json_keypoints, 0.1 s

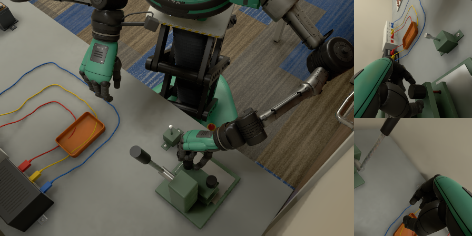R 488 -23 283, 0 0 -100, 100 0 0, 13, tips 15 27 124, 15 66 125, 6 43 75, -10 40 67, -21 39 60. L 532 186 106, 45 -14 -88, 16 98 -8, 20, tips 14 -22 124, 15 -70 125, 7 -44 69, -10 -40 62, -22 -40 55. Base. Camera 853 309 958, -45 -20 -87, -35 94 -4
{"right": {"points": [487.8, -22.9, 402.7, 471.5, -22.9, 282.7, 504.3, -22.9, 282.8], "thumb": [14.7, 26.8, 124.1], "index": [15.4, 65.8, 124.9], "middle": [6.1, 43.4, 74.6], "ring": [-10.1, 40.4, 66.6], "little": [-21.4, 39.1, 60.0]}, "left": {"points": [477.0, 203.8, 211.1, 534.6, 205.9, 104.0, 528.4, 166.9, 107.2], "thumb": [14.5, -22.5, 123.9], "index": [14.8, -70.3, 125.1], "middle": [6.7, -43.9, 68.8], "ring": [-9.8, -40.0, 61.8], "little": [-21.5, -39.8, 55.5]}, "base": [0.0, 0.0, 0.000]}

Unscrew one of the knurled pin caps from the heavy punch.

{"right": {"points": [488.3, -23.0, 402.5, 471.9, -23.1, 282.5, 504.9, -23.1, 282.5], "thumb": [14.8, 26.6, 124.1], "index": [15.2, 66.3, 125.0], "middle": [6.0, 43.4, 74.6], "little": [-21.2, 39.1, 60.1]}, "left": {"points": [492.4, 227.2, 211.5, 544.1, 201.5, 104.4, 520.3, 169.8, 107.9], "thumb": [14.8, -22.4, 123.8], "index": [14.5, -70.1, 125.1], "middle": [6.2, -44.0, 71.0], "ring": [-9.9, -40.0, 63.8], "little": [-21.6, -40.0, 57.7]}, "base": [-0.2, 0.0, 0.000]}
